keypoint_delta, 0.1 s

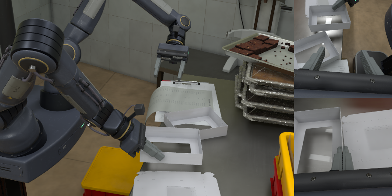R 56 651 875, 79 62 -3, -4 0 -100, 0. L 90 543 1205, -21 58 -79, -96 0 26, 75. Camera 708, 1 47 88, 100 -3 0

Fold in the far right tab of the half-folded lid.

R500526502501500501501500501 L500500500
